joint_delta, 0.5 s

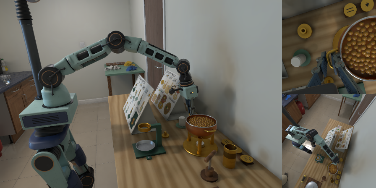R joints -1 63 -26 59 29 53 -24, 724 -131 126, 19 -3 -98, -2 -100 3, 13. Torso joints 436. Base. Camera 297 -967 565, 17 93 -31, 98 -20 -6

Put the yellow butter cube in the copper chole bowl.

R486439484527489537502500 B500500500
